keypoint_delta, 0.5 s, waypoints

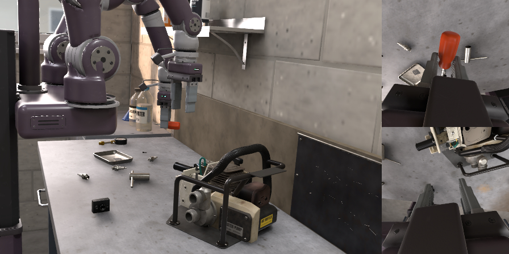R -12 184 1188, 0 100 0, 66 0 -75, 50. L -77 306 1538, -1 100 0, -15 0 -99, 29. Base. Camera 1394, 1 20 98, 100 -5 0

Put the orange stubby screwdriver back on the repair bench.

R498500503500499500500499500 L498500503505501527497501471 B516649501
